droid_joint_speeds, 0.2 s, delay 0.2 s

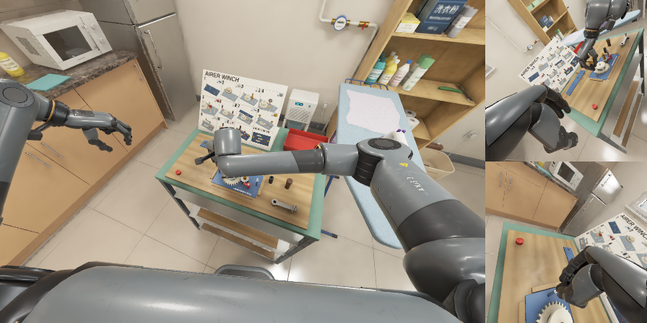R joints 69 28 -84 104 35 -64 73, 511 141 106, -1 1 -100, 86 51 0, 9, tips 17 33 123, 24 57 125, 6 59 124, -13 42 57. L joints -5 61 28 114 91 -89 -32, 459 441 233, 0 0 -100, -71 71 0, 38, tips 17 -19 124, 26 -74 125, 6 -74 124, -13 -40 67. Torso joints 728. Camera 125 6 615, 61 5 -79, 8 -100 0

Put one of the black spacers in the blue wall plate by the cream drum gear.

[0.07, 0.02, -0.08, -0.01, 0.02, 0.06, 0.07, 1.00, 0.000, 0.000, 0.000, 0.000, 0.000, 0.000, 0.000, 0.000, 0.000, 0.000, 0.000, 0.000, 0.01, 0.01, 0.01, 0.00, 0.01, -0.01, 0.01, 0.61, 0.000, 0.000, 0.000, 0.000, 0.000, 0.000, 0.000, 0.000, 0.000, 0.000, 0.000, 0.000, -0.006]
